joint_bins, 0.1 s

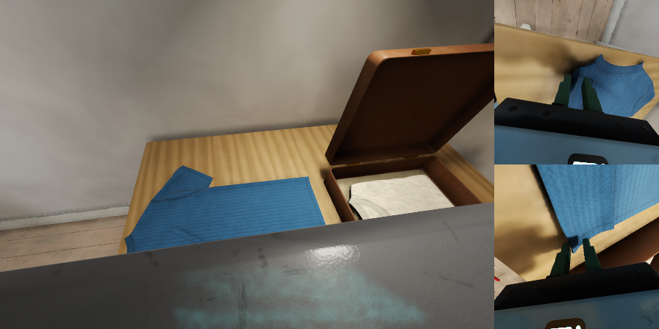R joints -21 58 -46 141 -20 -81 165, 140 -298 796, 41 -21 -89, 91 -1 42, 23. L joints 32 80 -104 139 -20 -61 12, 143 329 792, 43 1 -90, 90 -1 43, 20. Torso joints 508. Base. Head -8 52. Camera 100 -10 1426, 61 -9 -79, -14 -99 0

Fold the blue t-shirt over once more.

128 125 138 132 145 121 117 53 135 130 131 132 150 127 115 54 127 128 128 128 128 128
